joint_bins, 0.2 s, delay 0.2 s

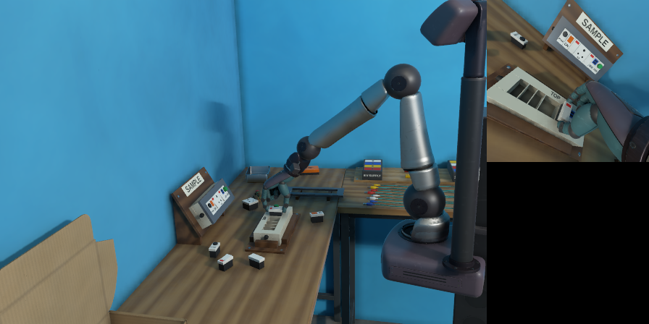R joints 5 12 6 115 23 18 -33, 521 47 871, 1 0 -100, 97 24 1, 26, tips 15 19 124, 15 73 125, 6 45 62, -10 42 56, -22 42 51. Torso joints 528. Base. Camera -152 1365 1465, 49 -83 -28, -87 -49 -7

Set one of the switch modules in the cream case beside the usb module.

128 128 128 128 128 129 128 30 128 123 129 127 133 129 128 128 128 128 129 127 128 128 128 128 128 128 128
